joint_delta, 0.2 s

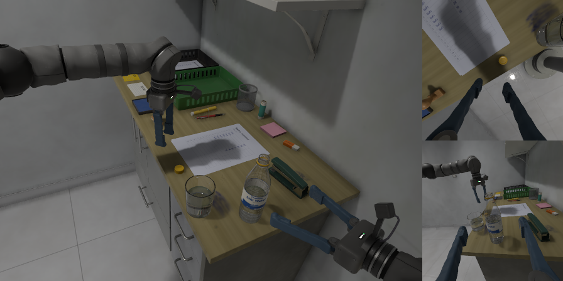R joints 32 37 -35 83 -76 63 -94, 605 -106 152, 26 95 -18, 96 -26 0, 124. L joints 76 41 -78 69 -135 107 105, 640 331 108, 0 0 -100, -93 -37 0, 50. Camera 150 -162 619, 67 44 -60, 59 -80 8

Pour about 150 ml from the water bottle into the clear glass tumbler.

R498512506503508512494500
